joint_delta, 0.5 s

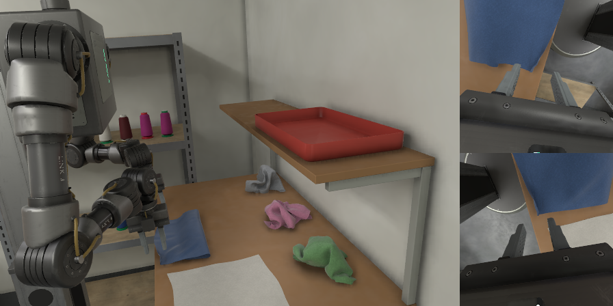R joints -7 21 -60 122 4 -99 -30, 203 -99 67, 7 0 -100, 100 -1 7, 39. L joints -22 16 -29 126 -39 -93 -19, 207 147 68, 14 -1 -99, -99 2 -14, 55. Torso joints 945. Base. Camera 258 -959 592, 20 93 -30, 97 -23 -7

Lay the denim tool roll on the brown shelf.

R456512598542551487364500 L527502484526490479522510 B500500500
